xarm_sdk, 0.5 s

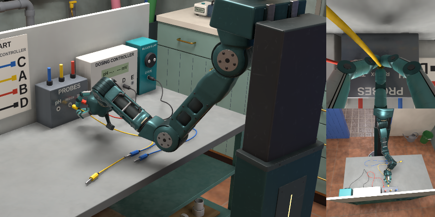R 657 154 68, 85 17 -50, 7 90 44, 8, tips 0 -9 153, 7 4 154, -17 10 153. Base. Camera -918 1075 849, 71 -59 -39, -62 -78 4
arm.set_servo_cartesian([656.9, 153.5, 68.4, 138.9, 48.5, 142.1])
arm.set_gripper_position(44)
arm.move_thumb(0.0, -8.7, 153.1)
arm.move_index(6.8, 3.9, 153.7)
arm.move_middle(-17.3, 10.0, 152.7)
base.move(0.0, 0.0, 0.0)

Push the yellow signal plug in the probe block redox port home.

arm.set_servo_cartesian([662.7, 154.7, 68.1, 138.9, 48.5, 142.1])
arm.set_gripper_position(0)
arm.move_thumb(0.0, 2.4, 147.4)
arm.move_index(-7.1, -4.0, 144.1)
arm.move_middle(-2.6, 1.2, 145.7)
base.move(0.1, 0.0, 0.0)
